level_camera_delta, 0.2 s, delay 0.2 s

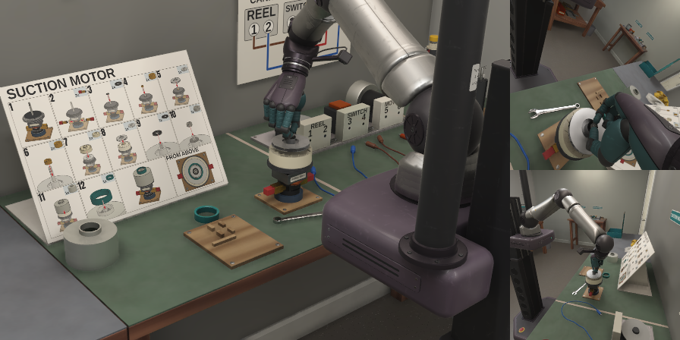R 88 656 1565, 0 100 0, -40 0 -92, 1, tips 18 35 106, 19 58 108, 6 44 72, -10 41 64, -22 40 58. Base. Camera 808, 1 43 90, 100 -2 0

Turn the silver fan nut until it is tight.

R501500500500500500506t496497500i504504500m500500500r500500499l500500500 B500500500
